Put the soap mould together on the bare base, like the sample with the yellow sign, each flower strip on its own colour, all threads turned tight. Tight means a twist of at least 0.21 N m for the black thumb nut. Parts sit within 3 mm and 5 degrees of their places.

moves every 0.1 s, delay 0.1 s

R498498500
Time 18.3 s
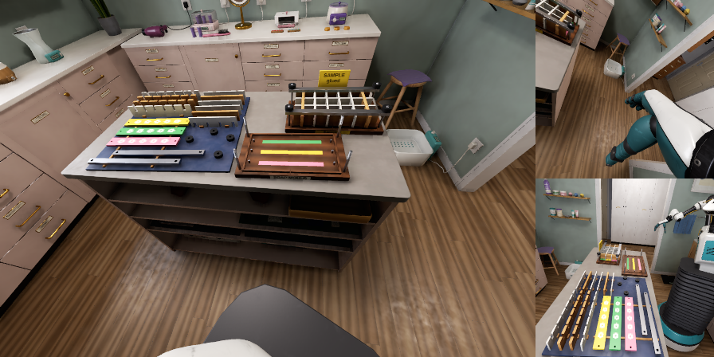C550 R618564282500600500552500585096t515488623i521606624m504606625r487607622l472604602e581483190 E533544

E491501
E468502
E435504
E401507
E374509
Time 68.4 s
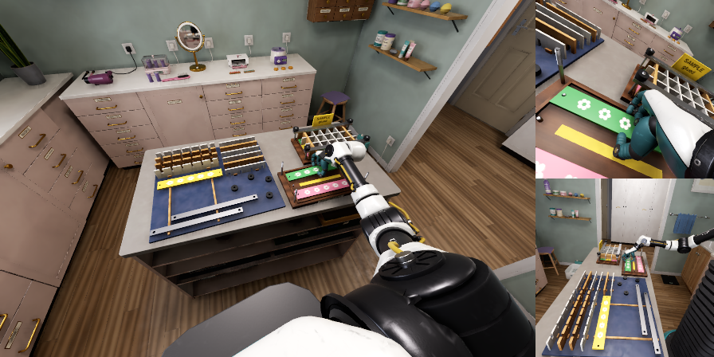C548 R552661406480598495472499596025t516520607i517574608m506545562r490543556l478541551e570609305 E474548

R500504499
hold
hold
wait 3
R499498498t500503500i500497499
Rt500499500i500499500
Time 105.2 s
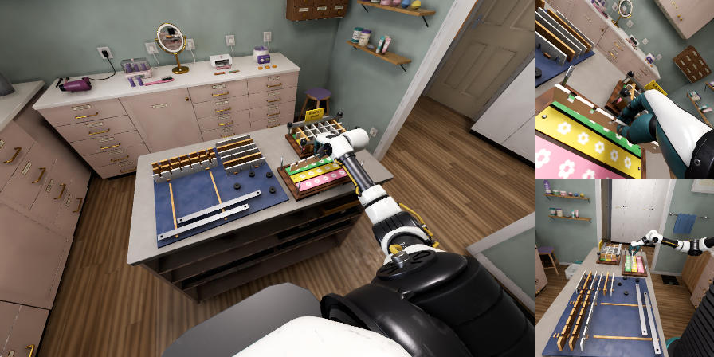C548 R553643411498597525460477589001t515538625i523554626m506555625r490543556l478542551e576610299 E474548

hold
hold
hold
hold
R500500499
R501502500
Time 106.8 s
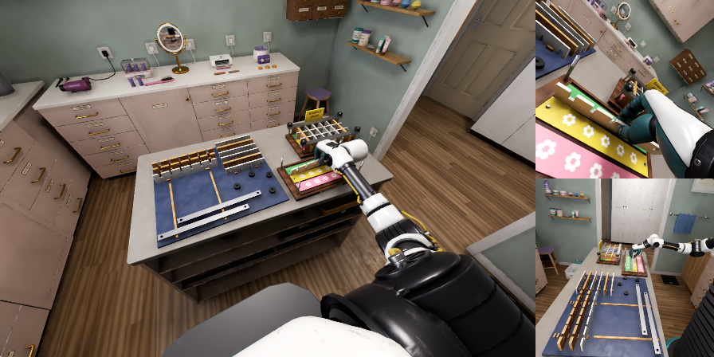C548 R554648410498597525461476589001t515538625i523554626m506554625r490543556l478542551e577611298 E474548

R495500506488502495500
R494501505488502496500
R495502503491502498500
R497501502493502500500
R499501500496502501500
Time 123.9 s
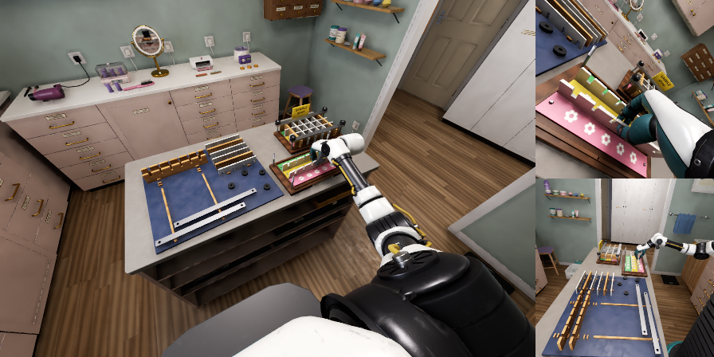C548 R550649409504599514449490585001t515538624i523554625m506554626r490543556l478542551e569610304 E474548

R497501502493502499500
R499501500496502501500
R500501499497501502500
R500502499498500503500
R500501499
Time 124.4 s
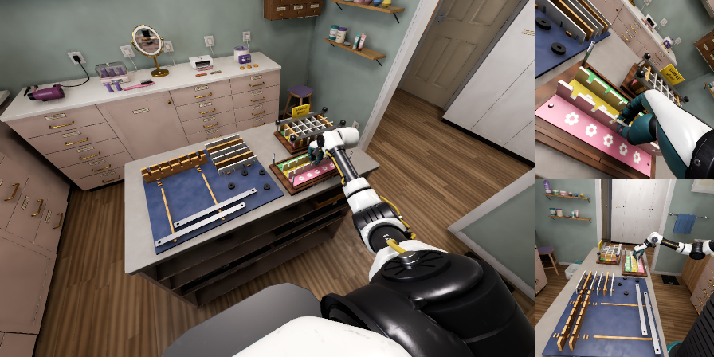C548 R550651410504600504451498587001t515538624i523554625m506554626r490543556l478542551e565608308 E474548

R500501499499500502500
R501501499499500502500
hold
hold
hold
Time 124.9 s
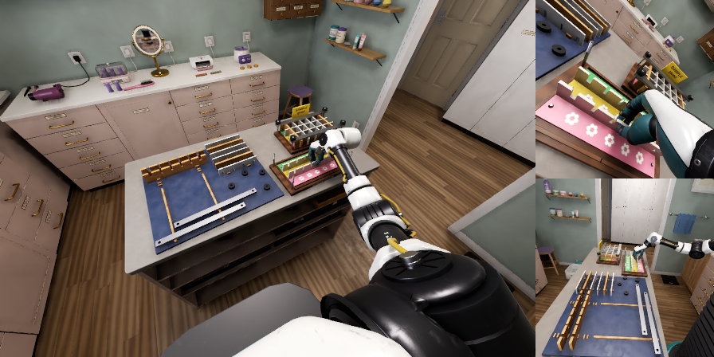C548 R550651410500600503451498587001t515538624i523554625m506554626r490543556l478542551e565607309 E474548

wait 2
Rt500508497i499496498m500496498
R500498499t499500500i500499500m500499500
Rt500498500i500502500m500502500
Rt500496500i500504500m500504500
Rt500492500i500509500m500510500r500499502l500499501
R499496498m500509500r500496503l500499503
R499488498t500496500i500505500m500505500r500499505l500499503
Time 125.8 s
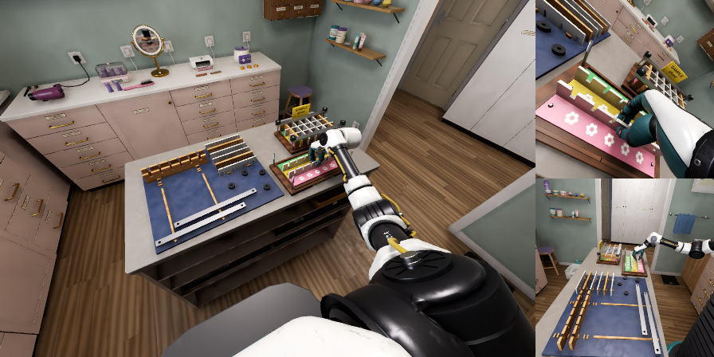C548 R550652410501600502451498587015t514532624i524561625m506561626r490542557l478541552e565607309 E474548

R499479498r500499503l501499506
R499470499r500501505
R499467499l500500503
R499468499r500501503l500500502
R499473498r500500502
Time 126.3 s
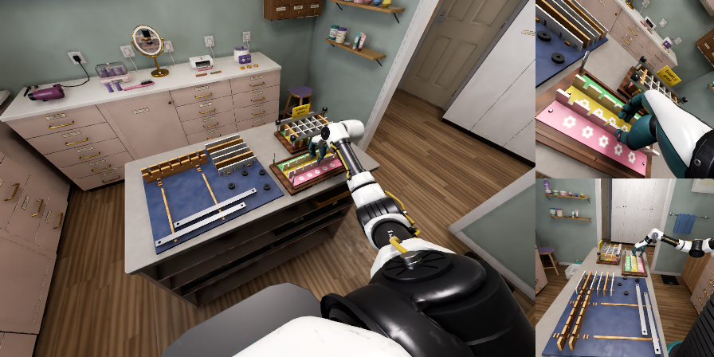C548 R550641410501600503451498587020t515529624i523564625m506564626r490541564l478540558e568605310 E474548

R500482498
R500491499r500499501l501499501
Rr500499501
hold
hold
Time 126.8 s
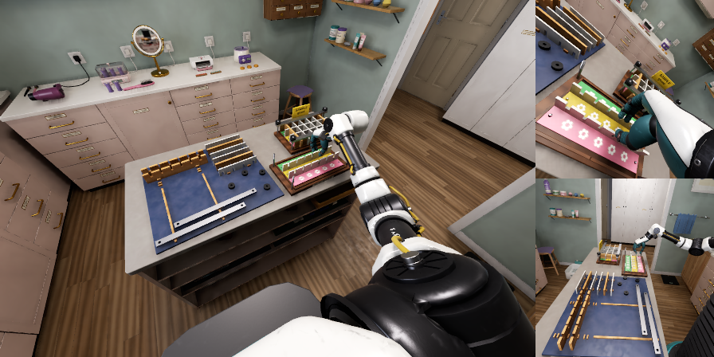C548 R550636410500600502451498587020t515529624i523564625m506564626r490540566l479539560e569604311 E474548

B500500501
B504501508
B510504520
B517507535
B524510550
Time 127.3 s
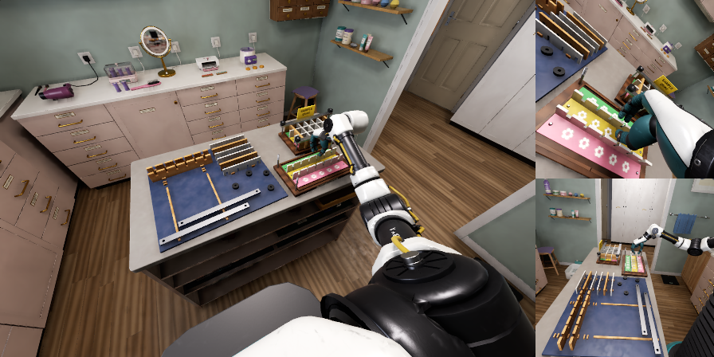C548 R549636411500600503451498587020t515529624i523564625m506564626r490540566l479539560e567604312 E474548

B529512562
B533514570
R499499500500500500500 B535515575
R500497498 B537516577
B535515576
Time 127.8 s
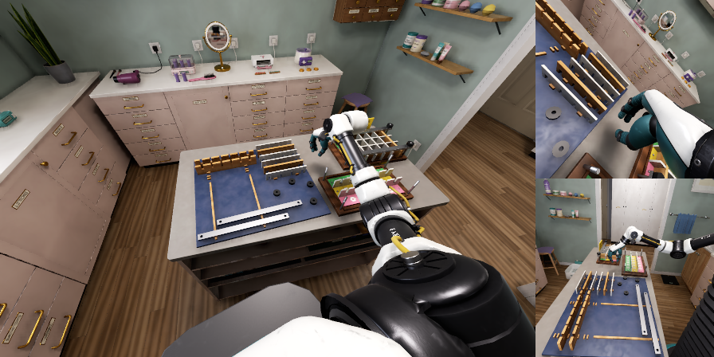C548 R550636410500600502451498587020t515529624i523564625m506564626r490540566l479539560e569604310 E474548

B533514571
B529512562
B524510551
B518507538
B511504523
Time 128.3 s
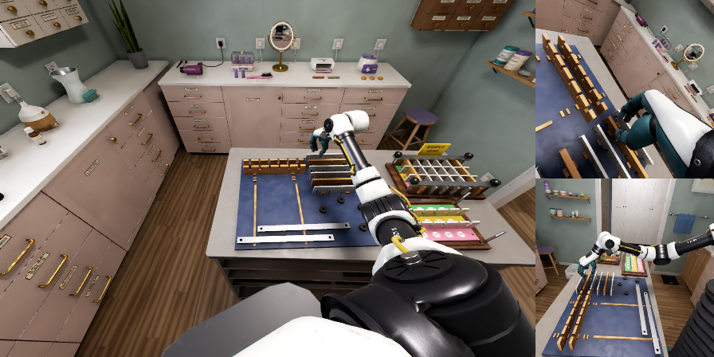C548 R551636410500600502451498587020t515529624i523564625m506564626r490540566l479539560e571603309 E474548

hold
hold
hold
hold
R497499500
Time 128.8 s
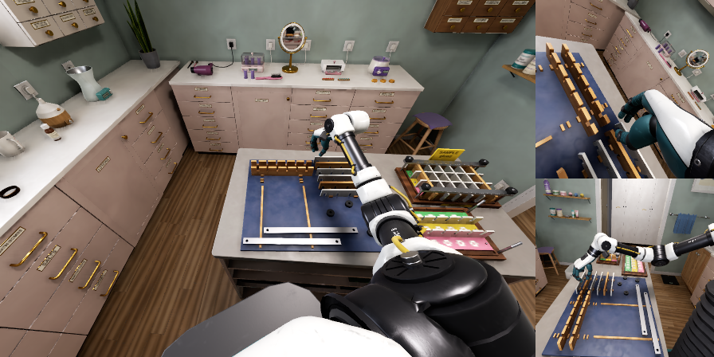C548 R550636411500600503451498587020t515529624i523564625m506564626r490540566l479539560e569603311 E474548

hold
hold
hold
hold
R492499499500503500500t500501500i500499500m500499500
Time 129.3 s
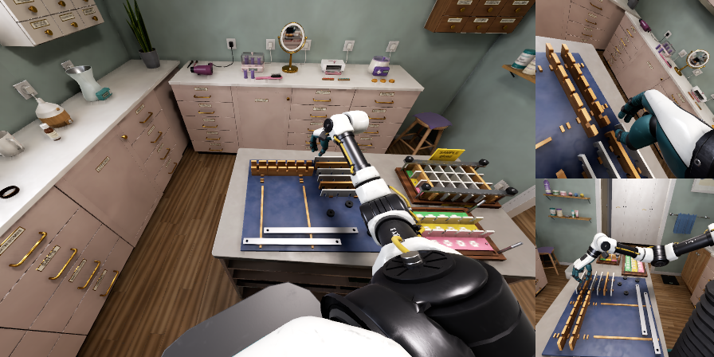C548 R550636410500600503451498587020t515529624i523564625m506564626r490540566l479539560e569604311 E474548

R483500500500506500500
R471502502501510500500
R464504503501514500500
R454506504501518501500
R447507504501521501500
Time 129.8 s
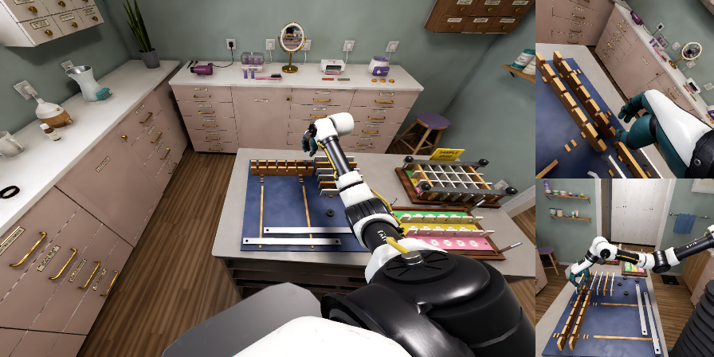C548 R537638412500600503467497594018t515530624i523563625m506563626r490540566l479539560e556610311 E474548

R445507504501521500500
R447507504501520500500
R456507504501517500500
R464509503501513500500
R479513501501508499500
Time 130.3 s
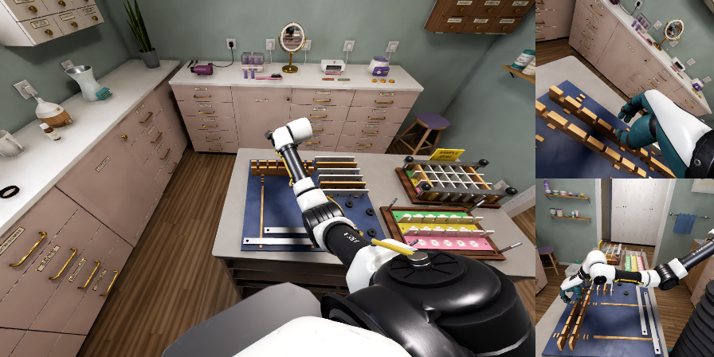C548 R515642414500600504497496600018t515530624i523563625m506563626r490540566l479539560e531613311 E474548

R490516499501504500500
R498511499
hold
R500499499
hold
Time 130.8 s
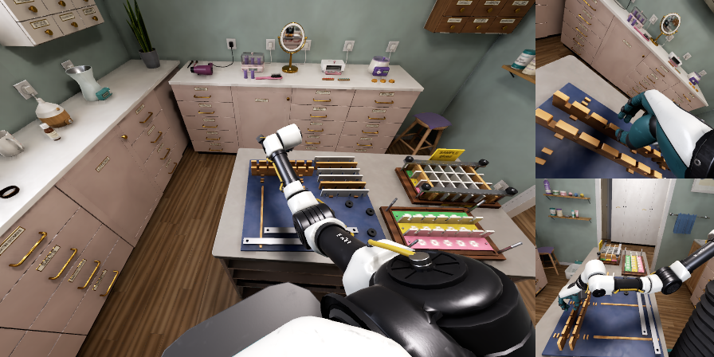C548 R512647414500600505500495600018t515530624i523563625m506563626r490540566l479539560e528613310 E474548

hold
R500505498499500500500
R501512498
R501517498
R500515498501500500500
R499509498
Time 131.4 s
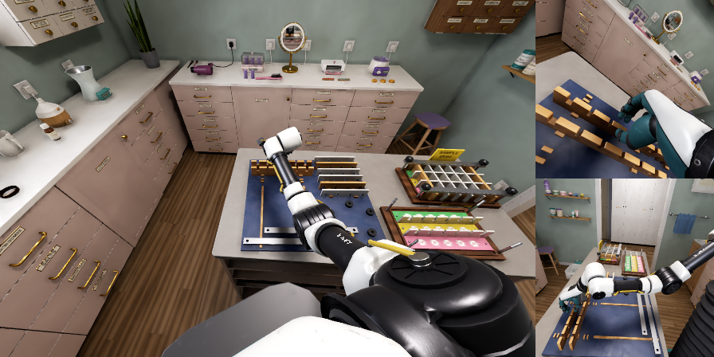C548 R513652414500600504500496600018t515530624i523563625m506563626r490540566l479539560e528614309 E474548

hold
hold
Rt500504500i500496500m500494500
hold
Rt500504500i500495500m500494499
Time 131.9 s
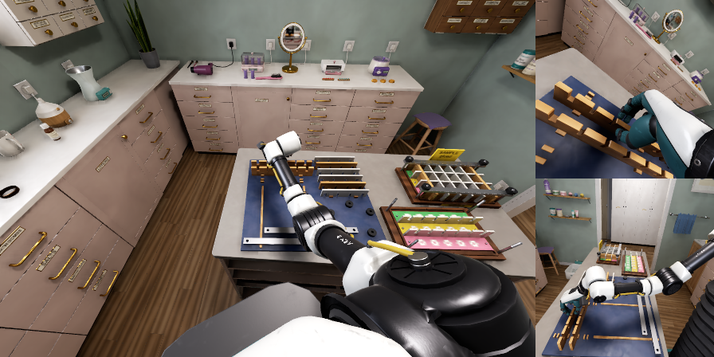C548 R513654414500600505500495600012t515533624i524560625m506559626r490540566l479539560e528614309 E474548

Rt500504500i500495500m500494499
Rt500504500i500495500m500494500
Rt500499500i500495500m500500499
Rt500502499i500497500m500498499
Rt501510497i499498499m500496498r500500499l500500499
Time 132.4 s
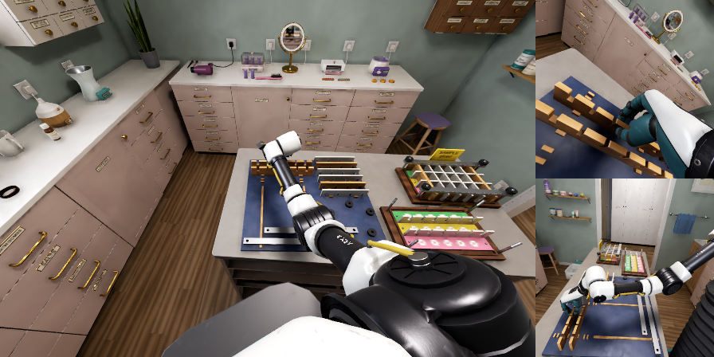C548 R513654414500600505500495600008t515532625i524555626m506556625r490540566l479539560e528614309 E474548

Rt502517495i499495497m499493497r500500497l500500497
Rt502521493i498493496m499491496l501500497
R500498498t502519494i498492497r500500497
Rr500500497l501501497
Rm499490495
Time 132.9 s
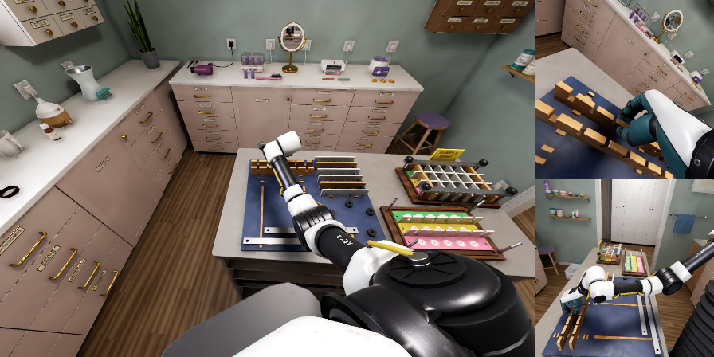C548 R513654414500600505500495600005t515536624i523556625m506555626r490540562l479539556e528614309 E474548

Rt502517494r500500497l500500498
Rr500500497l500500498
hold
R500495499
R500490499r500501498l500501498
R499483499
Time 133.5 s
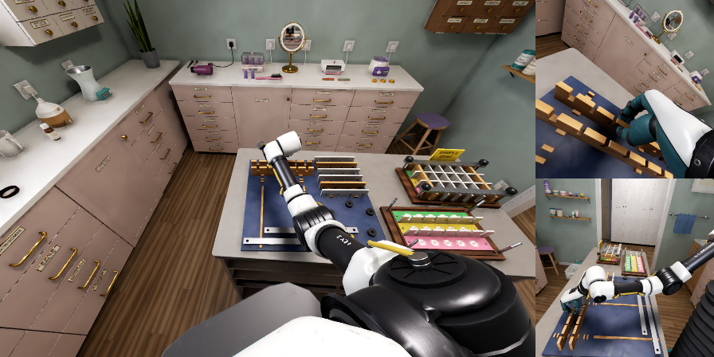C548 R513654414500600505500495600005t515535625i523555625m506555625r490540558l479540553e528614309 E474548

R499477499
R499470499r499501499l500501499
R499462498
R499457498
R499456498t501517494r500502500l500501500
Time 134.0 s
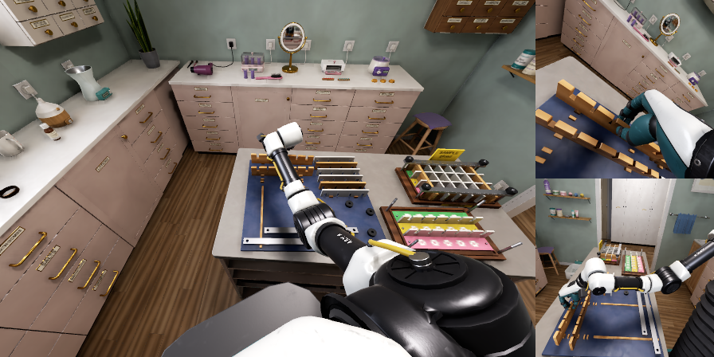C548 R513641414500600505500495600005t515535625i523556626m506555625r490542556l478541551e528612311 E474548

R500461499
R500470499
R499480499
hold
hold
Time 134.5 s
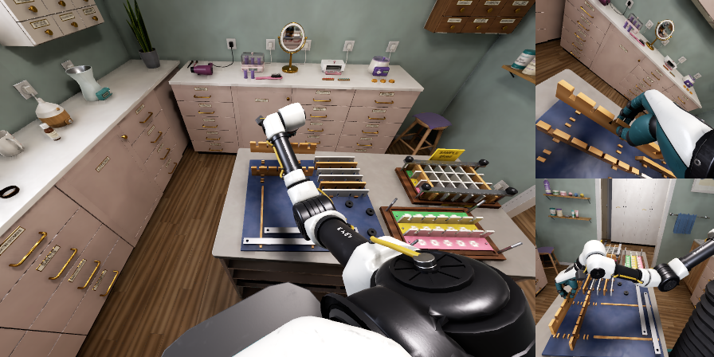C548 R513628414500600505500495600005t515535625i523556626m506555625r490543556l478542551e528609314 E474548

hold
hold
R500497498
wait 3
B500500499
B496497492
B489492477
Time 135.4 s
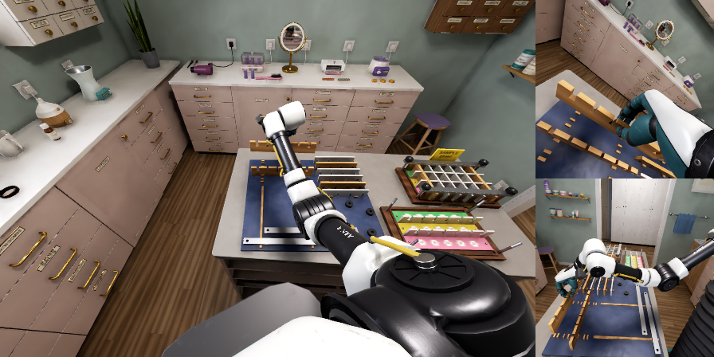C548 R513627414500600505500495600005t515535625i523556626m506555625r490543556l478542551e529609314 E474548

B480486461
B473482446
B467478435
B464477429
B463476427
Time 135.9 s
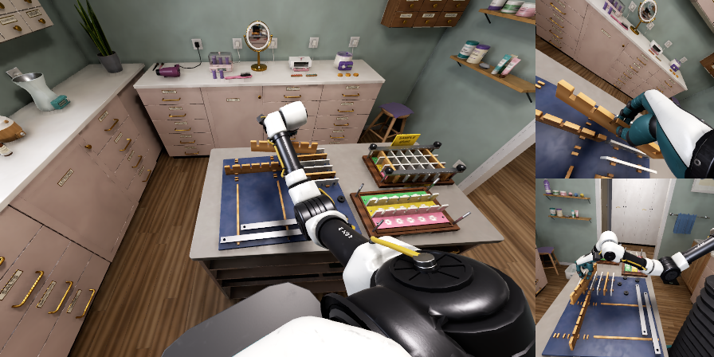C548 R514627413500600505500495600005t515535625i523556626m506555625r490543556l478542551e533609311 E474548

R495498499 B464477429
B468479436
R497499500500500499500 B473482447
B481487462
R497498500 B489493479
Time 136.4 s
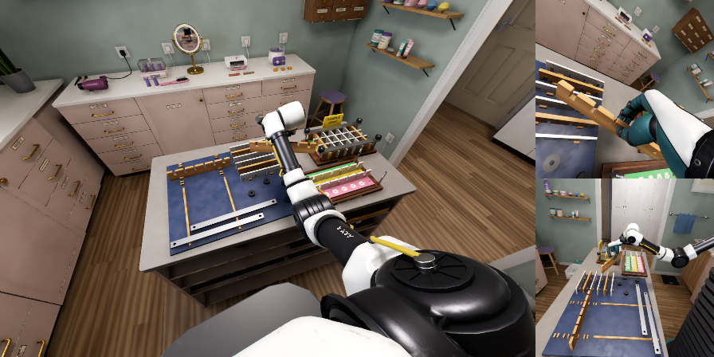C548 R512627414500600505500495600005t515535625i523556626m506555625r490543556l478542551e528609314 E474548

Rt500517494
hold
hold
hold
hold
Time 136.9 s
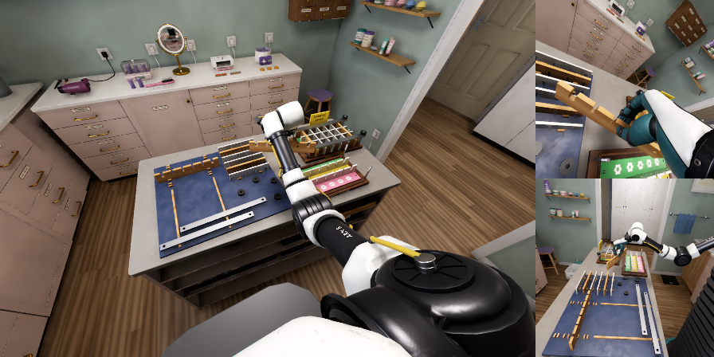C548 R512627414501600505500495600005t514535624i523555626m506555625r490543556l478542551e528609314 E474548

R503497497
hold
hold
hold
hold
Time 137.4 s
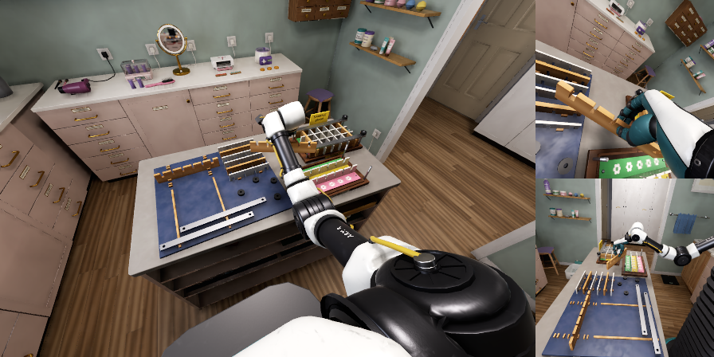C548 R513627414501600505500495600005t514535624i523555626m506555625r490543556l478542551e527609314 E474548

hold
R508497499500497500500
R518498499500495500500
R530498499500491500500
R539498500500488500500
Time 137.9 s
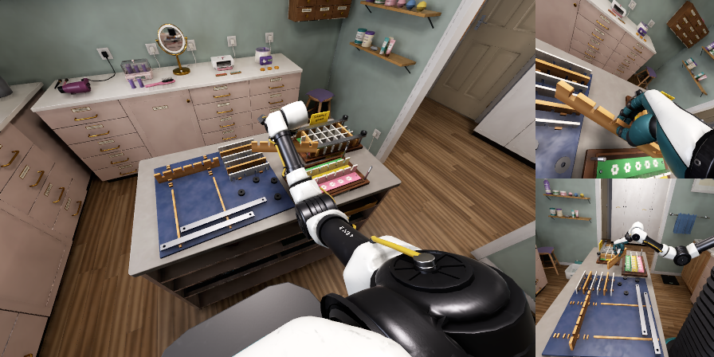C548 R517627414500600505496496600005t514535624i523555626m506555625r490543556l478542551e534609314 E474548

R548497501501485500500
R554497501501483500500
R557498500500483500500
R556500500501483500500
R546510500503485499500
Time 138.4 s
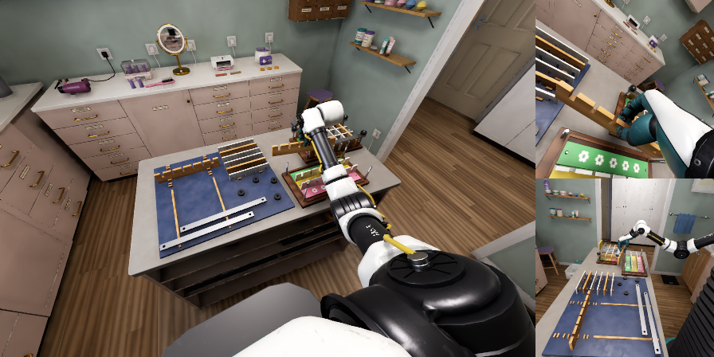C548 R540628415500600505471495596005t514535624i523555626m506555625r490543556l478542551e559604314 E474548

R533522499506488499500
R517532498508492498500
R507534497509496498500t500516494m499489494
R500531497508498498500
R499523497507499498500
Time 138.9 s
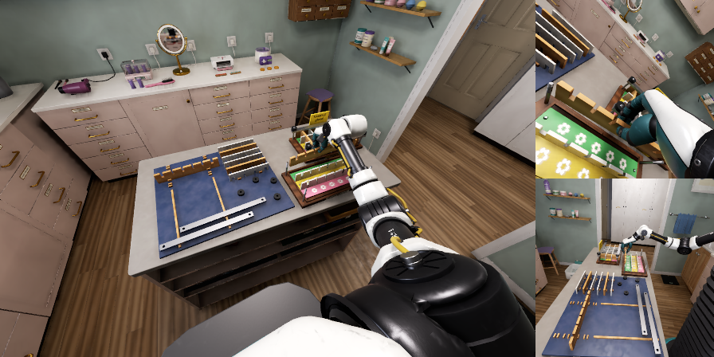C548 R552640416501599515456487589005t514535624i523555625m505555625r490543556l478542551e568607308 E474548

R499512498
hold
hold
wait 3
R500498498
R500500498
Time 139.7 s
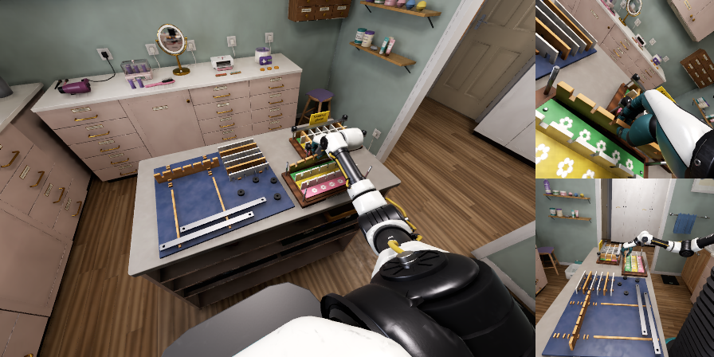C548 R552645416502598520456483588005t514535624i523555625m505554625r490543556l478542551e568609306 E474548

R500501498
R500501497
R500499496
R501499495
R501498495
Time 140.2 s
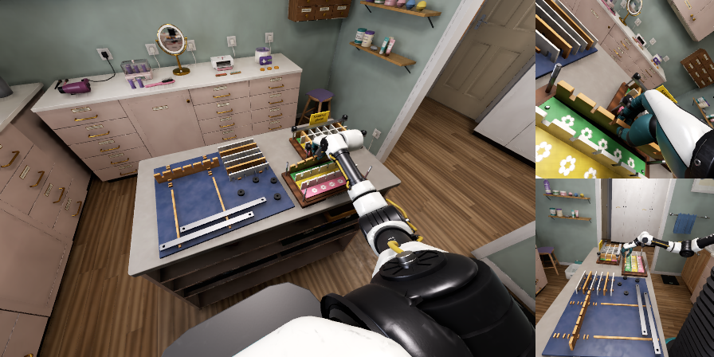C548 R553646415502598520455483588005t514535624i523555625m505554625r490543556l478542551e569609305 E474548

R501499495
R501499496
R500501499496500500500
R498502503492501500500
R496503505491501499500
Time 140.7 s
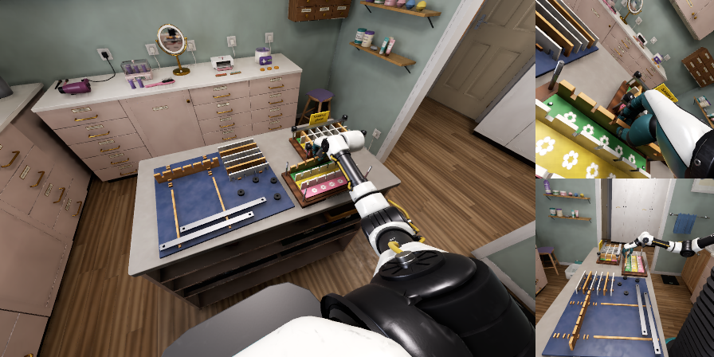C548 R553648415502599515456487589005t514535624i523555625m505554625r490543556l478542551e568608307 E474548

R496503504492501499500
R497502501494501500500
R498500500496502501500
R499501499497502502500
R500501499498501502500
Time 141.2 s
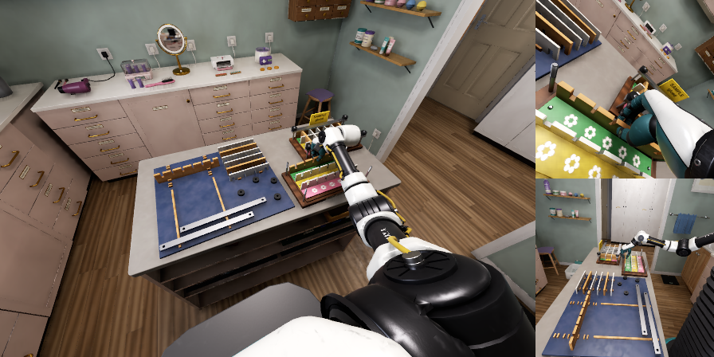C548 R552650416502600506458496591005t514535624i523555625m505554625r490543556l478542551e562606312 E474548

R500502499499500503500
R500501499
R501501499499500502500
R501500499499500502500
hold
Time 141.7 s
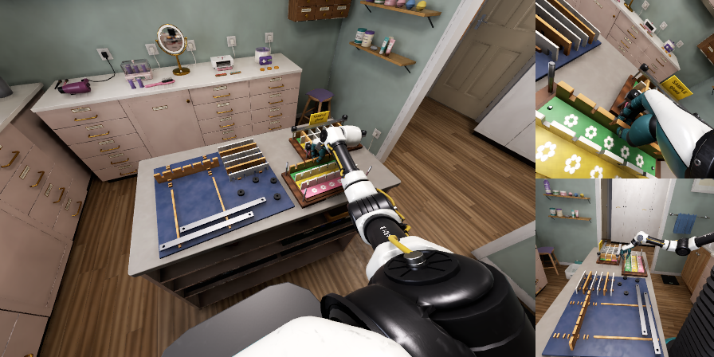C548 R553651416498600503458496591005t513535624i523555625m505554625r490543556l478542551e562605313 E474548

R500499499500500501500
hold
hold
hold
R500498498t500509498i500496499m500495498
Rt499500500i500499500m500499500
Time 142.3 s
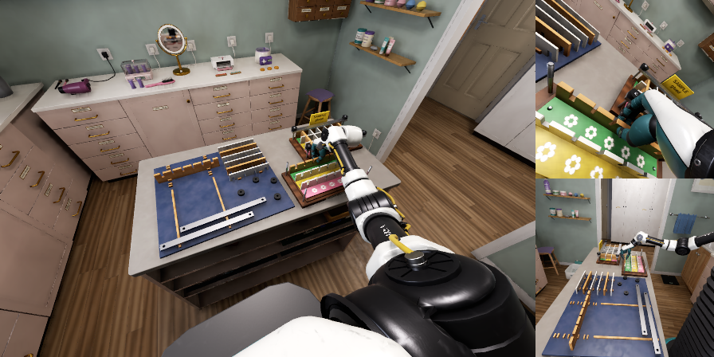C548 R553652416497600503458496591005t513535624i523555625m505554625r490543556l478542551e562604314 E474548

Rt500498500i500502500m500502500
Rt500496500i500504500m500504500
Rt501493500i500511500m500511500r500499502l500499501
R499496499t501494500r500498505l501498505
R499488499t501498500i500506500m501506500r500499504l500499503
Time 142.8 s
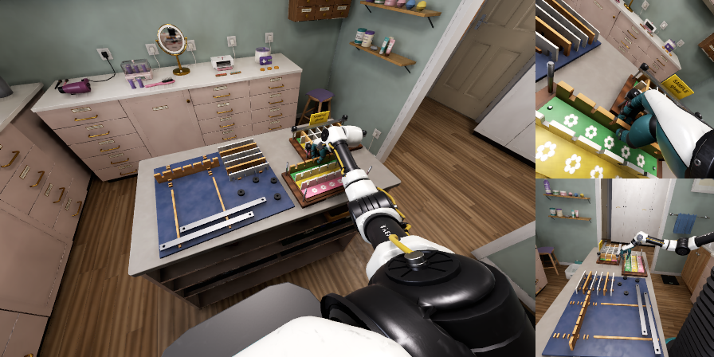C548 R553652416497600503458496591019t514528625i523562626m505562625r490543557l478541552e562604313 E474548

R499478498m501502500r500497504l501498505
R500469498r500498504l501499504
R500466498
R499467499r500500502l500500502
R499473498r500500502
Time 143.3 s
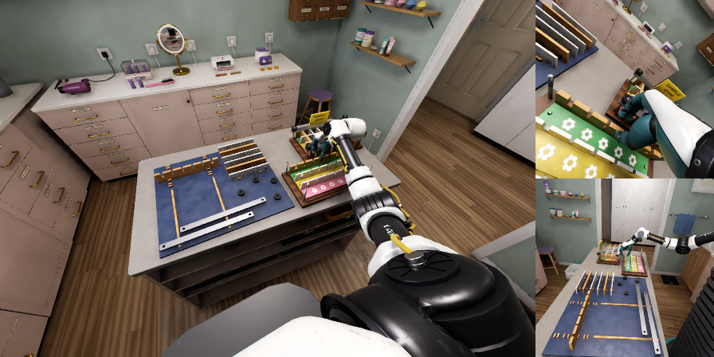C548 R553641416497600504458496591023t514527625i523566626m506566625r490540564l479539558e565602314 E474548

R499483498l500500501
Rr500501501
hold
hold
hold
B501502504
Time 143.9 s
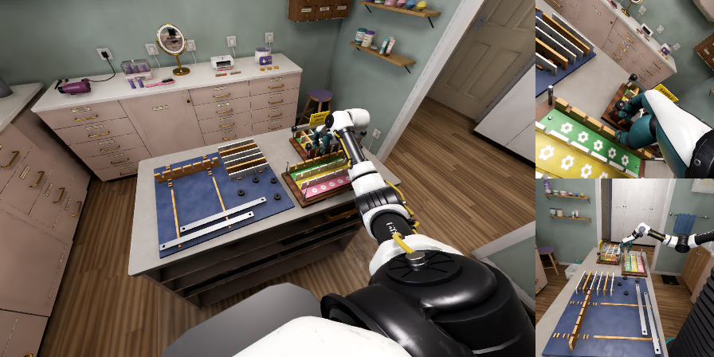C548 R553636416497600503458496591023t514527625i523566626m506566625r490540566l479539560e566601314 E474548

B505509515
B511519531
B516528547
B520536560
B523542569
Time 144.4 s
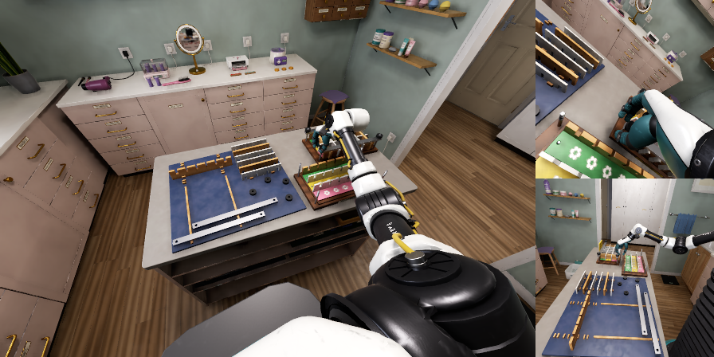C548 R551636416497600504458495591023t514527625i523566626m506566625r490540566l479539560e559602316 E474548

B524545573
B523544573
B522541569
B519535559
B515528546
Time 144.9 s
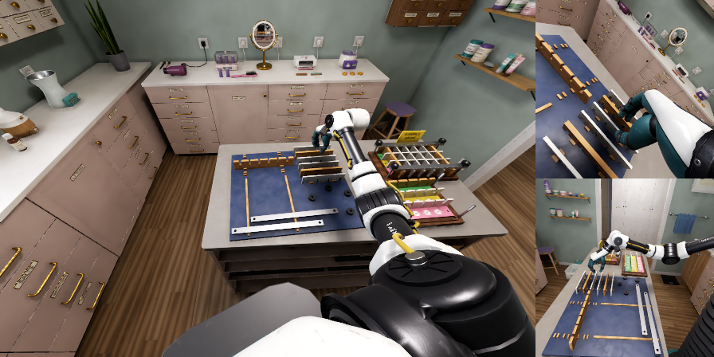C548 R553636416497600503458496591023t514527625i523566626m506566625r490540566l479539560e564601315 E474548

B510518531
hold
hold
hold
hold
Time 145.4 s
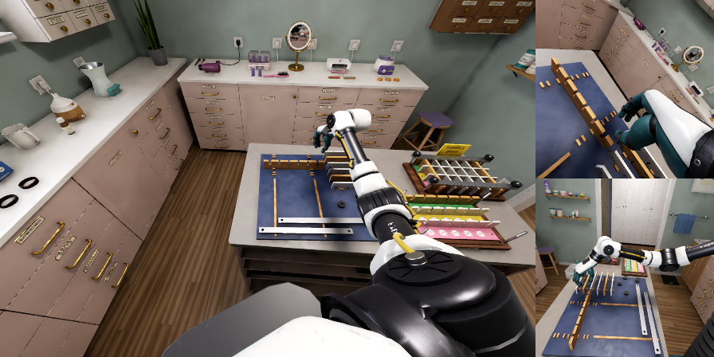C548 R554636416497600503458496591023t514528625i523566626m506566625r490540566l479539560e568601314 E474548

hold
hold
hold
hold
hold
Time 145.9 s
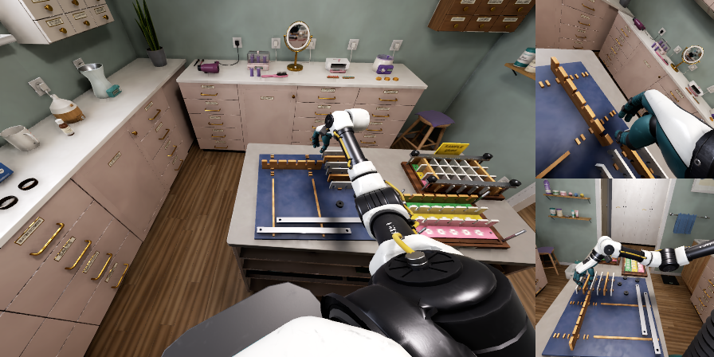C548 R553636416497600503458496591023t514528625i523566626m506566625r490540566l479539560e566601314 E474548

hold
hold
hold
R493499498500503500500t501499500i500501500m500501500
R486500498500505500500
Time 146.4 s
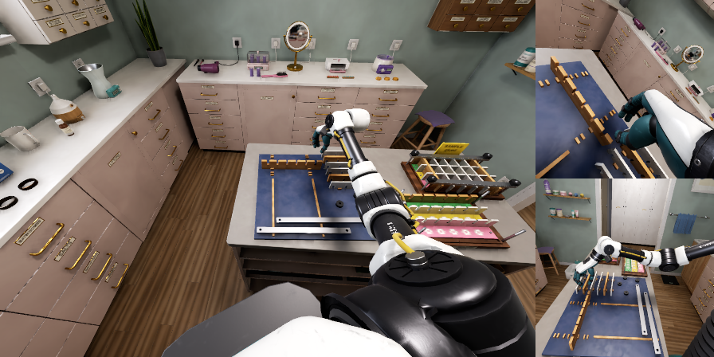C548 R553636416497600503458496591023t514527625i523566626m506566625r490540566l479539560e566602314 E474548

R477503497500509500500
R471504496501512499500
R463506496501515499500
R458507496501517499500
R456507496500518499500
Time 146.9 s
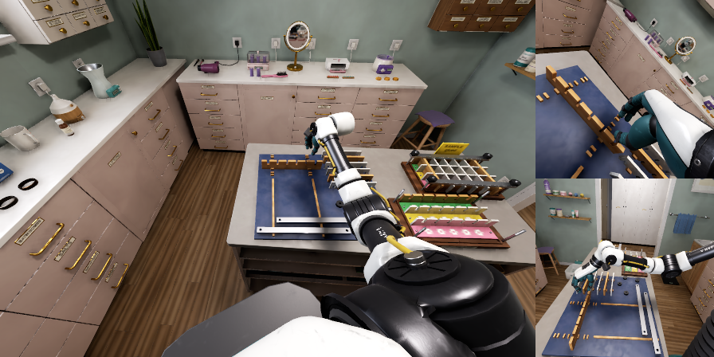C548 R540638415498600504476495597025t515527625i523567626m506567625r490540566l479539560e554609312 E474548

R459507496500517499500
R466508496500514499500
R474510497500510500500
R485513498501506500500
R494514498
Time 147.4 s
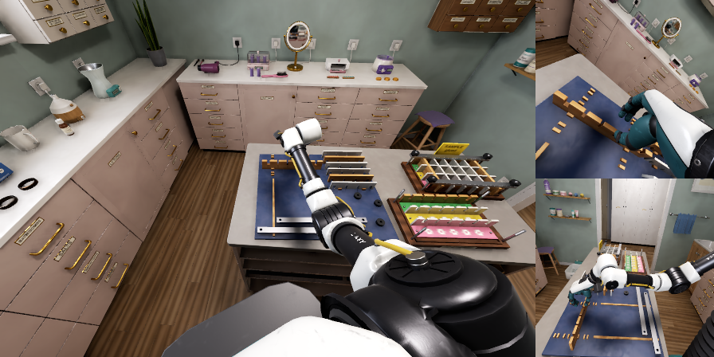C548 R525643414500600504499496600025t515527625i523567626m506567625r490540566l479539560e538614310 E474548

R499511498500501499500
hold
hold
hold
hold
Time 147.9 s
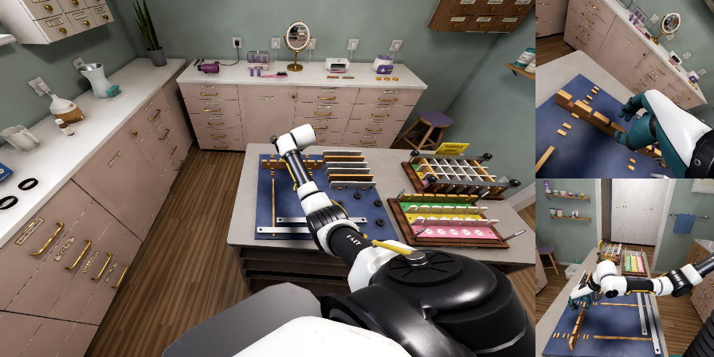C548 R524647414501600504500496600025t515527625i523567626m506567625r490540566l479539560e537614309 E474548

R502506499501500501500
R503515499
R503521498
R501517498500500500500
R500510498
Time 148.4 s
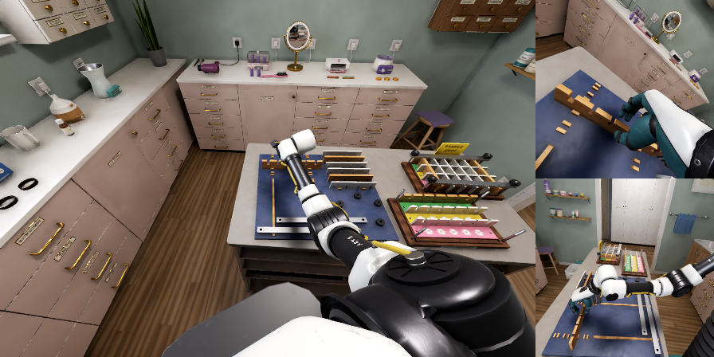C548 R525654414500600505500495600025t515527625i523567626m506567625r490540566l479539560e537615308 E474548

R500503499500500499500
hold
Rt500507500i500494500m500495500
hold
R499498498t500507500i500494500m500495500
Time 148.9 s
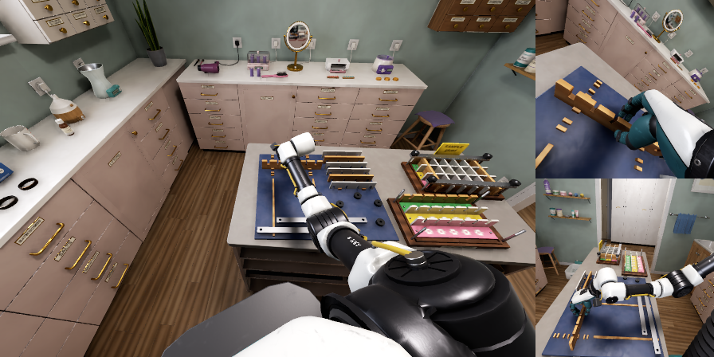C548 R525655414500600505500495600017t515531625i523562626m506563625r490540566l479539560e537615308 E474548

Rt500506500i500494500m500495500
Rt500506500i500494500m500495500
Rt500506500i500494500m500495500
Rt500501499i500499499m500495500
Rt500509497i499495498m500498499
